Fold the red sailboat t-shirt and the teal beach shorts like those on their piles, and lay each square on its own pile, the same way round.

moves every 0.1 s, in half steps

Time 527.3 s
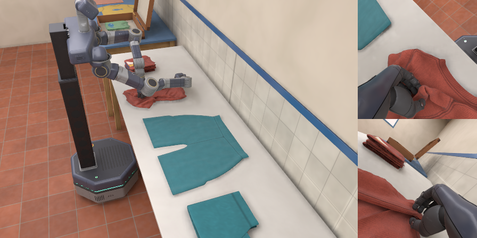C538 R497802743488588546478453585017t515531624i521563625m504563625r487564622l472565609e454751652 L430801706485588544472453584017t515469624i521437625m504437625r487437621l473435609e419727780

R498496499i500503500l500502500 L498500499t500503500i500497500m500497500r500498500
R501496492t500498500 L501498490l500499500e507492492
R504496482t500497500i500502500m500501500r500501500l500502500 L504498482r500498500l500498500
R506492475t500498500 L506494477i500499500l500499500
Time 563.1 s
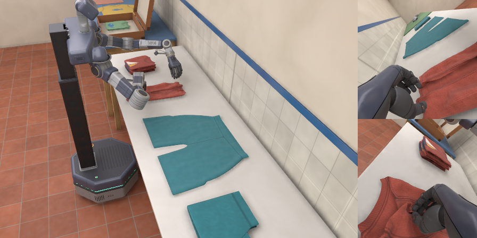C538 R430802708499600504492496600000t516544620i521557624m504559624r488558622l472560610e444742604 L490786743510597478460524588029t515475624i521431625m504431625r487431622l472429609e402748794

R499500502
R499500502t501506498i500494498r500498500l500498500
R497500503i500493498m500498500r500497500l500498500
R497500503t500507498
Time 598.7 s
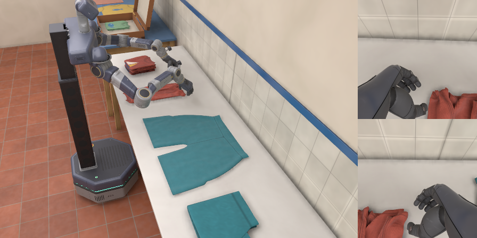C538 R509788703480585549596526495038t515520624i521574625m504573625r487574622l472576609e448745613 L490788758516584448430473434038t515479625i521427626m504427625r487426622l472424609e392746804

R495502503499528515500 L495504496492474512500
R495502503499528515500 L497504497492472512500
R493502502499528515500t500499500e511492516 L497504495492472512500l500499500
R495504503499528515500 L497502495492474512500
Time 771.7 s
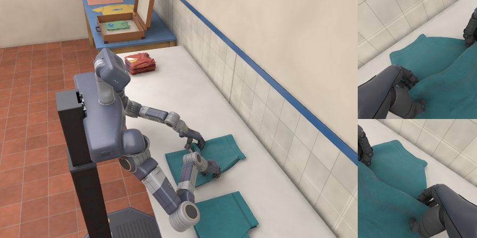C538 R538804526498598517591495541029t517530623i521572624m504576624r488574621l472577610e504754427 L523803571509598485402505479029t517471622i520429624m504424624r487424622l472424609e431770620

Rt498483502i500510501m500506501r500508500l501507500 Lt498517502i500489501m500494501r500494500l501492500
R496504499500500500500t498487501i500504500m500502501r500504500l500504500 L496504499500500500500t499513502i500494501m500497501r500497500l501496500
Rt498486501i500503500m500503501r500503500l500503500 Lt499513501i500497500m500497500r500497500l500497500
Rt498491501i500498500m500500501r500499500l500498500 Lt499509501i500502500m499500500r500501500l500502500
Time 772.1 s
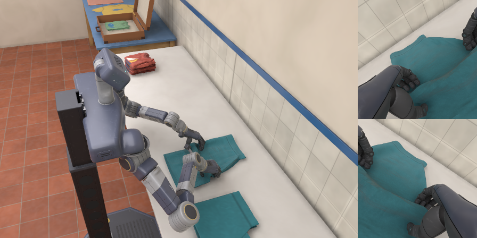C538 R538803526498598518591494541045t516519624i521579625m504579625r488579621l472582610e504754427 L523803571509598485402506479045t516481624i521420625m504421625r488420622l473418610e431771619

Rt498492500 Lt498508501m499501501
Rt499498500i500497500m500497500r500497500 Lt499502501i500504500m500503501r500504500
R496506499499500497500t500508500i500497500r500495500l500495500 Lt500492500i500504500m500501500r500505500l500505500
Rt500518497i500492499m500496499r500495500 Lt500481497i500509499m500504499r500505500e499498504
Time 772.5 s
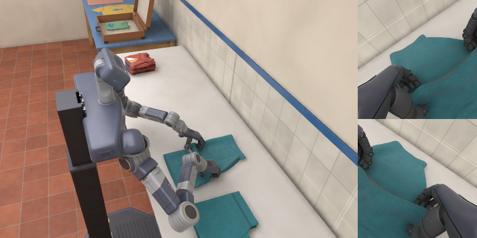C538 R538803526498598518591494541045t516517624i521576625m504578625r488577622l472579610e504754427 L523803571509598485402505479044t516482624i521424625m504422626r488423622l473421610e431770620

Rt501527494i500488498m500493498l500496500 L497508501501500498500t501473493i500512498m500507498r500504500l500505500
Rt501524494i500488498m500492499r500496500l500496500 Lt501476493i500512497m500509498r500505500l500504500
Ri500491498m500492499r500495500l500495500 L498504499t501486496i500509498m500509499r500506500l500506500
Ri500493499m500492500r500493500l500494500 Lt500495499r500506500l500506500
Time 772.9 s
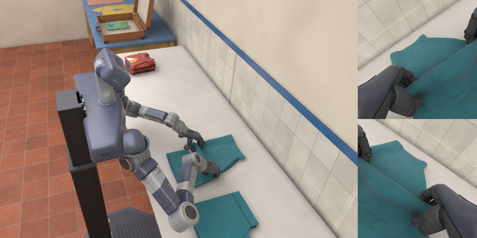C538 R538804526499598518591493541010t517542619i521565624m504570624r488570622l472572610e504755427 L523803571510598485402507479011t517459620i521435623m504430624r488430622l472428610e430770620

R496502499500500500500t500502500i500495500r500494500l500494500 L496504499500500500500t500498500i500504500r500506500l500505500
Rt499501501i500496500r500495500l500495500 Lt500498500i500504500m500504500r500505500l500504500
R496504499500500500500t499500501r500496500l500496500 Lt500498500r500505500l500503500
Rt500502500i500496499m500496500r500496500l500497500 Lt500495499i500505499m500504499l500503500
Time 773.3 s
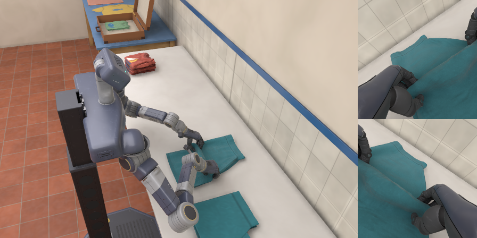C538 R538804526500598518591493541009t517541621i521563624m504567624r488564622l472566610e504755427 L523803571511598486403508479011t516461621i521437624m504432625r488433622l472433610e430770620

Rl500497500 Lt501490497i500507498m500506499r500505500l500503500
Rt500505499i500495499m500495500 L496504501500500500500t501488496i500508498
R496504499500500500500t501512495i500490497m500493498r500498500 Lt501487495i500509498m500506499r500505498
Rt501513495r500498500l500499500 L496506499t501487495i500510497m500506498r500505498l500502500
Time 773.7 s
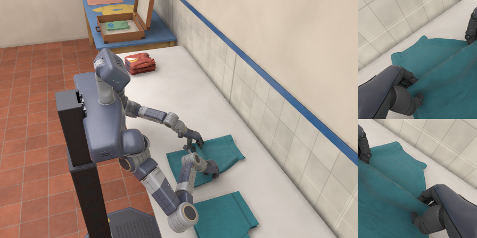C538 R538803526500598518591492541007t517541621i521563624m504565625r488562622l472563610e503755427 L523803571512598486403508479007t517458621i521437624m504435625r488436622l472436610e430770620

Rt501514494i499489497m500493498r500497500l500498500 Lt501487495i499511497
Lm501506499r500502500l500502500
Lt501486494m501506499
Rt501514494r500498499 Li500511497r500502500l500502499
R499504497500500500500i500488496m500493498l500499500 L497506501500500500500t501485494m500506498
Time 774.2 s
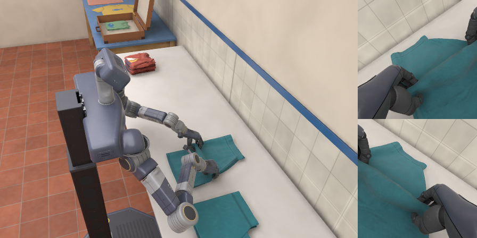C538 R538803526501598518591492542005t517542621i521562625m504563625r487560622l472561610e503755427 L523803571512598486403509479005t517458621i521439625m504437625r488438621l472439609e430771620

Lr500503499
Rr500498500 L496506499i499511496m500506498l500501500
Rt501515494 Lt501484493i499512496m500507498
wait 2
R498504499498502499500l501499500
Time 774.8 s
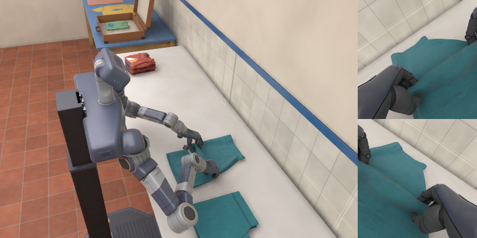C538 R538803526501598519590491542005t517542621i521562625m504563625r487559622l472560610e503755427 L523803571512598486403509479005t516458622i521439625m504437625r487439621l472440609e429771620

Ll500501500
hold
Rm500493498
hold
Ri499487496r500498500
hold
hold
hold
Rt501516493
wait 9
R499494497 L497494501
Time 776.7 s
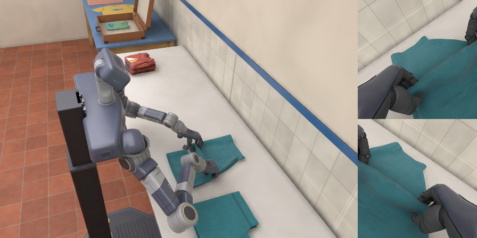C538 R538803526502598518591491541005t517542621i521562625m504562625r487559622l473559610e503756427 L523803571512598486403509479005t516458622i521439625m504437625r487439621l472441609e429771620

R501484498 L499484502
R503476499500500500500m501493497l500499500 L502476501501498498500
R502470501r500498499 L502470501t501483493
R504466501501500498500e515480501 L503466503
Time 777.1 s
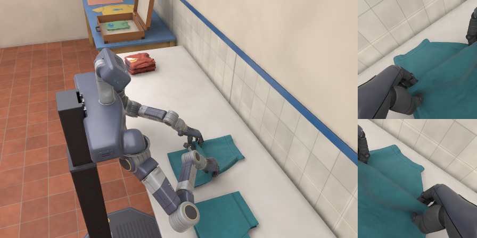C538 R538799526501598518591491541004t517542621i521562625m504561625r487557622l473559610e504754427 L524799571513598486403510478003t516458622i521439625m504439625r488440621l472441609e431770620

R504464501e517478500 L505464504i500513496
R506464500e515480501 L506464502m501506498l500501500
R508464501501500498500e512482502 L506464502501500498500
R508462503e514480503 L508462503t501483492
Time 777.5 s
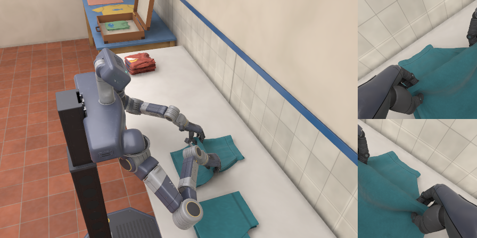C538 R540791526502598519591490541004t517542621i521562625m505561625r487557621l473558610e508749427 L525791572513598486403510479003t517458622i522439625m504439625r488440621l472441609e435767622

R509462503 L509462503l501501500
R511462504 L511462504501502498500i498513495e526476511
R516460504501500498500 L514460507e525474513
R517460506 L517460506501500498500e526474509
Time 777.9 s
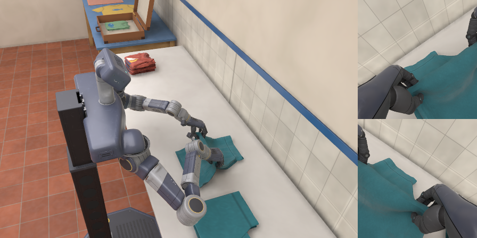C538 R543784527503598519590489541004t517542622i521562625m505561625r487557621l473558610e511745428 L528784572514598487403511479003t517458622i521439625m505439625r488440621l472442609e440762625

R519458505501500498500 L519458507
R521458506i499487496 L519458507
R521458507501500498500 L521458507501500498500
R523458508 L524458509
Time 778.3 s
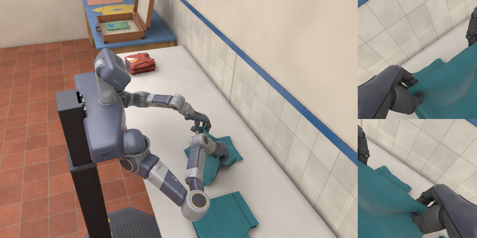C538 R548774529504598519590488541004t517542622i520562625m505561625r487557621l473558610e514740430 L533774574515598487403512479003t516458622i520439625m505439625r487440621l473442609e446756626

R524460509t501517493e517472511 L524458509
R526460509501500498500m500493498e517470512 L524460509501500498500
R527458508i500486495e515474512 L526460509
R525458507r500499500l500499500e514478514 L526460509
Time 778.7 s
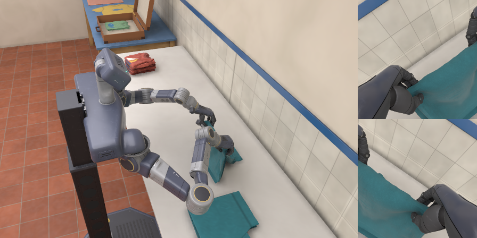C538 R554765531505598519590487541004t517542622i520562625m504561625r487557621l473558610e518733433 L539765576516598487403513479003t516458622i520439625m505439625r487440621l473442609e452750626

R526460509501500498500m500493497e514480516 L525460507501500498500
R526462509t501518492e512478513 L526460509
R526462509501502498500e512478513 L526460509501498498500
R526462509e513480517 L526464509501498498500
